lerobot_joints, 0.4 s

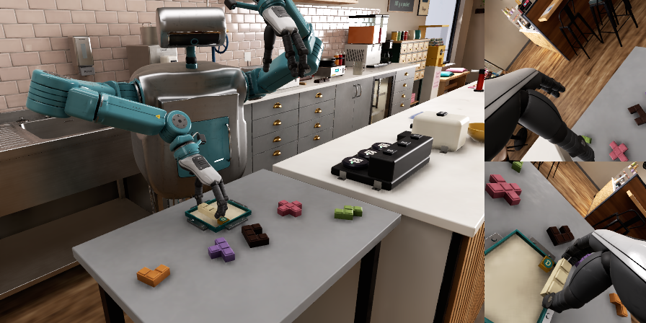R joints 118 42 -120 131 50 -61 88, 455 -129 51, 1 0 -100, 97 26 0, 66, tips 16 6 125, 21 87 125, 4 87 125. L joints 118 7 -55 74 62 -115 56, 524 36 387, 0 0 -100, -100 0 0, 96, tips 15 12 123, 21 -106 124, 4 -106 125. Torso joints 282. Camera 1190 -451 470, -81 46 -35, 50 86 -2
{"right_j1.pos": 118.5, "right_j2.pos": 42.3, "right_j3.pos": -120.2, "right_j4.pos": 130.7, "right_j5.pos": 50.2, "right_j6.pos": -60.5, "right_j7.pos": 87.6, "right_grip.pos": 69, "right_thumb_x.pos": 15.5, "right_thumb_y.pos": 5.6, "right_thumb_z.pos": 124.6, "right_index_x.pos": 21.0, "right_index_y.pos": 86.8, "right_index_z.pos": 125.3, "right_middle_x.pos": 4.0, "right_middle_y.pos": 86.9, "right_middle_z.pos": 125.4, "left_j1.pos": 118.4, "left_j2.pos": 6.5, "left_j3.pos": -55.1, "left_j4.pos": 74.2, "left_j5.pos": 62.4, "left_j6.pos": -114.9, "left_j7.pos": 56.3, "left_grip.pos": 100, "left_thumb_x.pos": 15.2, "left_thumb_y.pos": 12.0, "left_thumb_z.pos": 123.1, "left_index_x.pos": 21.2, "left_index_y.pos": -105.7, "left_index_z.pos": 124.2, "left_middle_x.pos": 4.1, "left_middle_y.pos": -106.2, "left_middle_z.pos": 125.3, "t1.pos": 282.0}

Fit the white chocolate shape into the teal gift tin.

{"right_j1.pos": 116.6, "right_j2.pos": 42.2, "right_j3.pos": -120.7, "right_j4.pos": 130.2, "right_j5.pos": 47.9, "right_j6.pos": -60.3, "right_j7.pos": 88.2, "right_grip.pos": 54, "right_thumb_x.pos": 15.3, "right_thumb_y.pos": 16.6, "right_thumb_z.pos": 124.5, "right_index_x.pos": 20.9, "right_index_y.pos": 80.8, "right_index_z.pos": 125.3, "right_middle_x.pos": 4.1, "right_middle_y.pos": 81.6, "right_middle_z.pos": 124.5, "left_j1.pos": 118.4, "left_j2.pos": 6.5, "left_j3.pos": -55.1, "left_j4.pos": 74.2, "left_j5.pos": 62.4, "left_j6.pos": -114.9, "left_j7.pos": 56.3, "left_grip.pos": 100, "left_thumb_x.pos": 15.2, "left_thumb_y.pos": 12.0, "left_thumb_z.pos": 123.1, "left_index_x.pos": 21.2, "left_index_y.pos": -105.7, "left_index_z.pos": 124.2, "left_middle_x.pos": 4.1, "left_middle_y.pos": -106.2, "left_middle_z.pos": 125.3, "t1.pos": 281.9}
